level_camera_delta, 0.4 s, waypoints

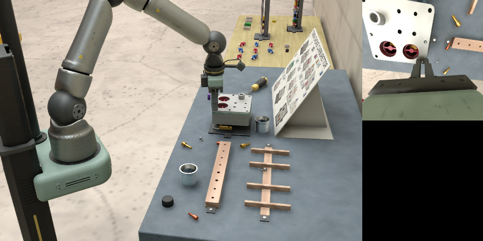R 90 645 1323, 0 100 0, 1 0 -100, 9. Base. Camera 746, -2 47 88, 100 4 0

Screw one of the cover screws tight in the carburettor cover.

R500499500500500500515 B500500500
